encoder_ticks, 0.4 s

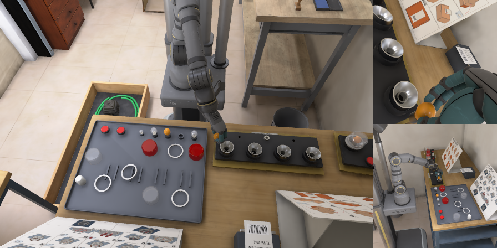R joints -8 -6 8 124 22 28 -33, 425 153 993, -1 -1 -100, 84 54 -1, 18, tips 13 23 104, 20 54 106, 5 53 105. Torso joints 513. Base. Camera 871 110 1735, -55 -8 -83, -10 99 -3
1957,1978,2142,3459,2301,2372,1676,18,13,23,104,20,54,106,5,53,105,513,0,0,2048

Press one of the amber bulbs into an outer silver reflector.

1939,2043,2197,3409,2213,2333,1812,3,14,29,103,20,51,105,5,50,104,513,0,0,2048
